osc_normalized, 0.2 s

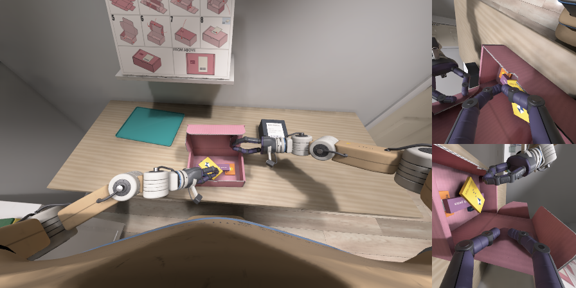R 398 -79 988, 10 97 -21, 2 20 98, 13, tips 0 -15 146, 0 14 146. L 305 7 928, 38 -67 -64, -31 56 -77, 0, tips 0 3 145, 0 -9 147. Base. Head 0 56. Camera 84 -1 1471, 56 0 -83, 0 -100 0

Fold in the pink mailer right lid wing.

[0.089, 0.060, -0.009, 0.000, 0.000, 0.000, 0.73, 0.000, 0.000, 0.000, 0.000, 0.000, 0.000, 0.000, 0.000, 0.000, 0.000, 0.000, 0.000, 1.00, 0.000, 0.000, 0.000, 0.000, 0.000, 0.000, 0.000, 0.000, 0.000, 0.000, 0.000]
